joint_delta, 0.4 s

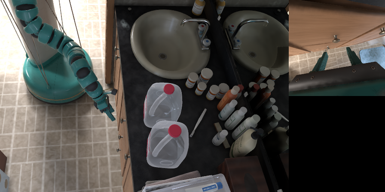R joints 35 10 -27 22 -31 -30 -79, 773 -260 124, 60 7 -80, 64 -64 42, 60. Torso joints 515. Camera 1177 -782 1444, -22 47 -85, 78 61 13

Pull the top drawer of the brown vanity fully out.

R506502501493504506512495
